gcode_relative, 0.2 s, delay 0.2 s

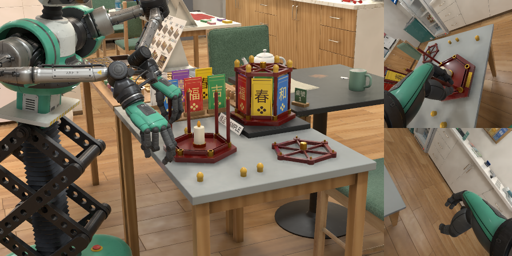R 512 -461 914, 1 -1 -100, 87 -50 2, 50, tips 15 14 124, 24 79 125, 6 80 125, -10 40 66, -22 39 59. L 445 -32 871, 1 2 -100, -97 24 0, 2, tips 14 -38 125, 24 -57 125, 6 -55 125, -10 -43 56, -22 -41 51. Base. Camera 830 -1666 1398, -18 93 -32, 98 18 -3

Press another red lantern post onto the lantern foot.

T1 G91 G1 X0.0 Y0.0 Z0.0 A0.0 B0.0 C0.0 S50.9
T2 G91 G1 X-0.4 Y-0.8 Z-5.5 A0.0 B0.0 C0.0 S0.0
